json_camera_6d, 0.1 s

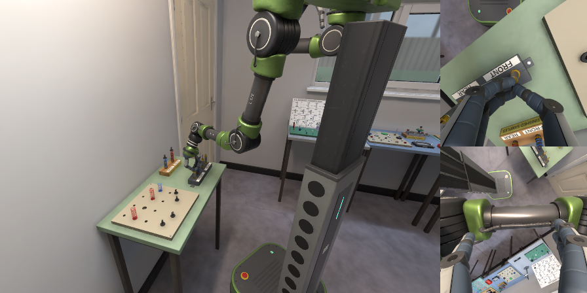R 407 -566 959, -2 90 43, -63 -35 70, 126, tips 0 -75 146, 12 74 147, -12 74 147. L -152 128 1171, 6 87 49, -81 33 -49, 0, tips 0 6 144, 12 -6 144, -12 -2 144. Base. Camera 1537, 2 -90 -43
{"right": {"position": [0.407, -0.566, 0.959], "rotation": [-0.779, 0.255, -0.572, -0.626, -0.347, 0.698], "gripper": 0.126, "thumb": [0.000, -0.075, 0.146], "index": [0.012, 0.074, 0.147], "middle": [-0.012, 0.074, 0.147]}, "left": {"position": [-0.152, 0.128, 1.171], "rotation": [0.589, 0.362, -0.722, -0.806, 0.335, -0.489], "gripper": 0.000, "thumb": [0.000, 0.006, 0.144], "index": [0.012, -0.006, 0.144], "middle": [-0.012, -0.002, 0.144]}, "base": [0.000, 0.000, 0.000]}

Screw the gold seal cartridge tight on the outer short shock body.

{"right": {"position": [0.404, -0.567, 0.959], "rotation": [-0.780, 0.257, -0.571, -0.626, -0.346, 0.699], "gripper": 0.126, "thumb": [0.000, -0.075, 0.146], "index": [0.012, 0.074, 0.147], "middle": [-0.012, 0.074, 0.147]}, "left": {"position": [-0.149, 0.146, 1.178], "rotation": [0.542, 0.372, -0.753, -0.837, 0.316, -0.447], "gripper": 0.000, "thumb": [0.000, -0.003, 0.140], "index": [0.012, 0.002, 0.143], "middle": [-0.012, 0.002, 0.143]}, "base": [0.000, 0.000, 0.000]}
